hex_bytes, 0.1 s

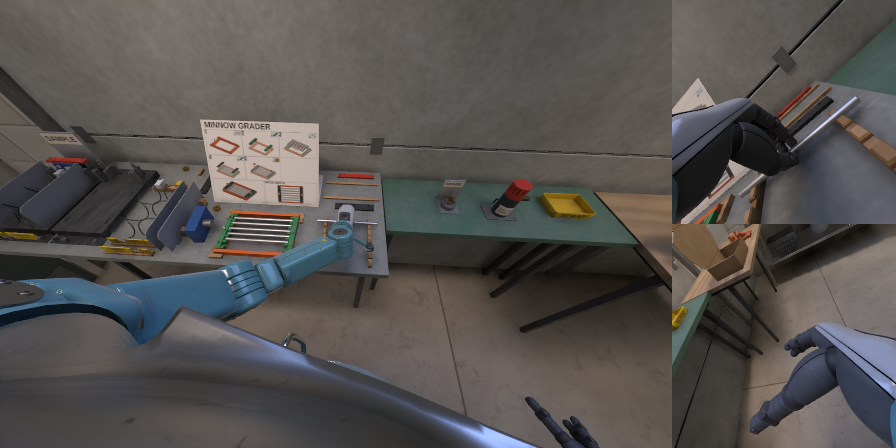R 437 588 -26, 6 49 87, 86 42 -29, 96, tips 15 -12 123, 21 106 124, 4 106 125. L 41 635 506, 3 90 43, -6 44 -90, 6, tips 15 -36 124, 24 -57 126, 6 -57 125. Base. Head 18 52. Camera 1511, 0 79 61, 100 0 0

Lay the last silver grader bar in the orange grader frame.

8008008008008008000008008008008008008008008008007FE7FA7F4800800800FFF8017EC7F88008117FE8058147F8800800800800800
